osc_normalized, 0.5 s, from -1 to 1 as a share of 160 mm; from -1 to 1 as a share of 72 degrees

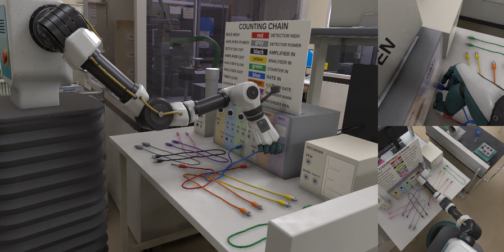R 624 -414 897, 51 29 -81, -14 -90 -41, 12, tips 17 28 107, 17 66 108, 6 44 74, -10 40 66, -21 39 60. Base. Camera -262 -1063 1266, 60 75 -27, 79 -62 3

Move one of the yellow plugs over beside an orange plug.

[-0.294, -0.087, 0.158, -0.018, 0.012, 0.064, 0.67, 0.000, -0.011, 0.000, 0.000, 0.012, 0.000, 0.000, 0.000, 0.000, 0.000, 0.000, 0.000, 0.000, 0.000, 0.000, 0.000, 0.000, 0.000]
